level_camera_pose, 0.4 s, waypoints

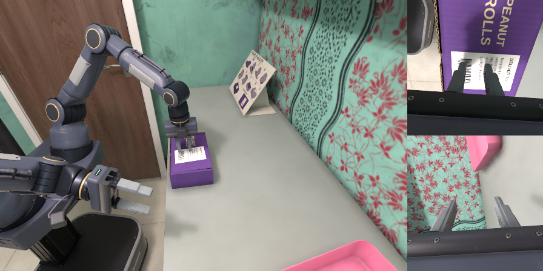R -150 400 311, 95 28 -14, -27 96 5, 60. L -94 508 634, 3 100 1, 99 -3 12, 28. Base. Camera 1402, -3 58 81, 100 4 0
R463600328595528486473596505060 L477627408503600501599497512028 B500500500

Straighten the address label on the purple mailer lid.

R462600328 L466615418503600501599497512052
